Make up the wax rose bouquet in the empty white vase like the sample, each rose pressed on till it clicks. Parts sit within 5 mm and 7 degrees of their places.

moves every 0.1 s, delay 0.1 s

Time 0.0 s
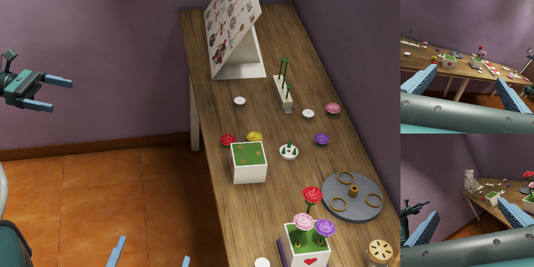C545 R480700373521507597595521478110e484768304 L412717497597507478480484403110e326775481

hold
B503501497
B509504489
B518509478
B528513467
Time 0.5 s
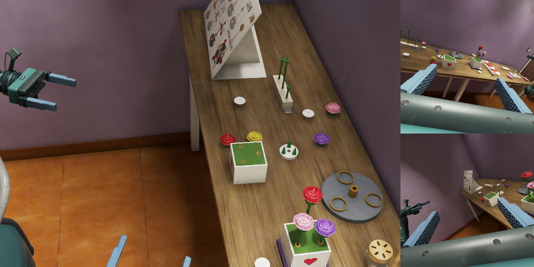C545 R481700374525507597594521475110e483768304 L417717500597507475476485404110e330775486

B537516457
B544519449
B551521441
B556523435
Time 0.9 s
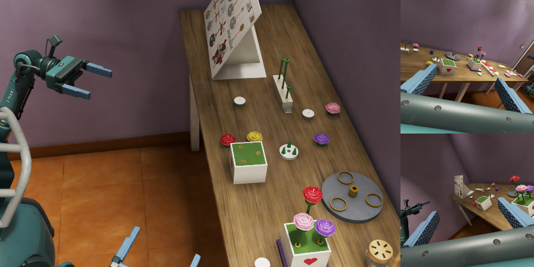C545 R487700377539507592589521461110e479768308 L443717511592507461462484409110e355775511

B559524431
B561525429
B562525428
B562525428
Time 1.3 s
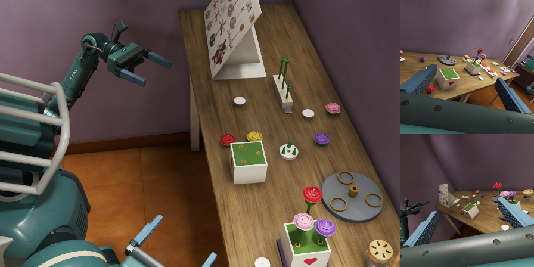C545 R496700380556507583580521444110e475768313 L478717520583507444446484418110e386775533

B559524431
B554522436
B549520443
B543518450
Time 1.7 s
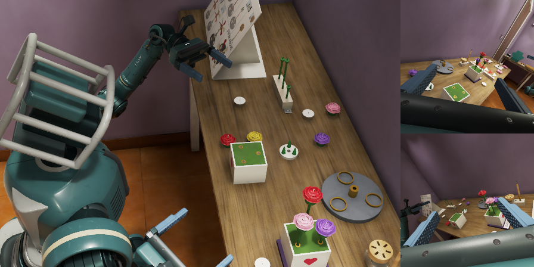C545 R506700381573507568566521428110e470768322 L520717522568507427428484432110e439775557

B535515458
B526512468
B517508479
B508504490
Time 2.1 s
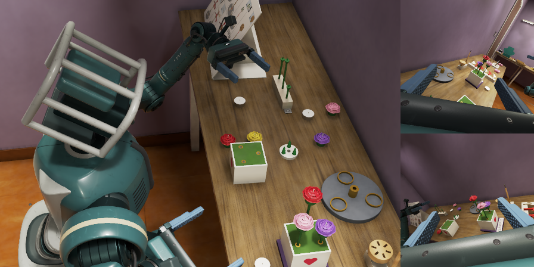C545 R511700381579507560558521421110e469768325 L539718519560507420422484440110e462775562

hold
hold
hold
hold
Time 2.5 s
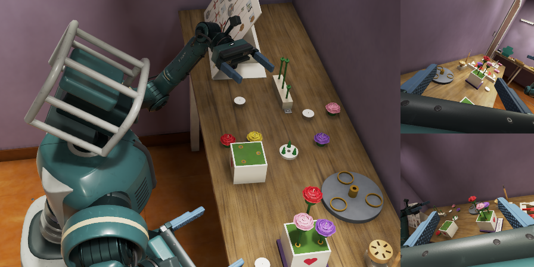C545 R511700380580507560558521421110e469768325 L540717519560507420422484440110e463775562

hold
L513504499503499501462
L528508499507498503500
L540516499511498505500
L547523500513498506500
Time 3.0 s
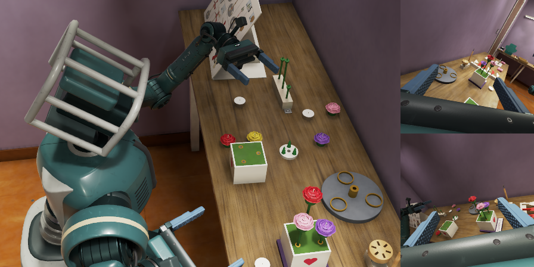C545 R511700380580507560558521421110e469768325 L548720518561514422423486438096e469770563

L548529500513497506500
L546534500512497505500
L542539501511497505500e522495487
L540542501511497505500e520497486
